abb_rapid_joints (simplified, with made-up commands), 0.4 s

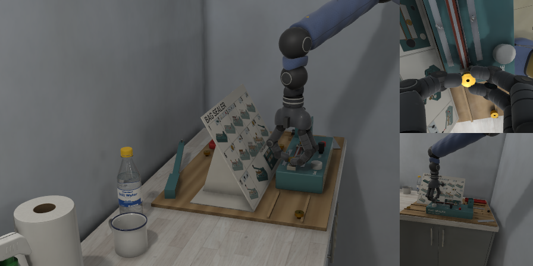R joints 101 37 -115 115 -70 0 -12, 668 -169 96, 0 -1 -100, -100 1 0, 10, tips 0 -18 157, 15 15 159, -15 14 158. Torso joints 829. Base. Camera 119 1112 657, 54 -78 -32, -83 -56 -3
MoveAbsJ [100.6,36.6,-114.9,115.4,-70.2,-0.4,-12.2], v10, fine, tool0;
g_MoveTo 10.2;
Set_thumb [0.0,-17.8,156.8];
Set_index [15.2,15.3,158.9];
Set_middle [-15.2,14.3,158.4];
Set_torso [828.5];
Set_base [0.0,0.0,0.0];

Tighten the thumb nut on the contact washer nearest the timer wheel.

MoveAbsJ [100.7,36.6,-114.8,115.5,-70.3,-0.4,-12.2], v10, fine, tool0;
g_MoveTo 0.0;
Set_thumb [0.0,-2.8,148.1];
Set_index [15.2,1.4,151.9];
Set_middle [-15.2,1.5,152.4];
Set_base [-0.1,0.1,0.0];
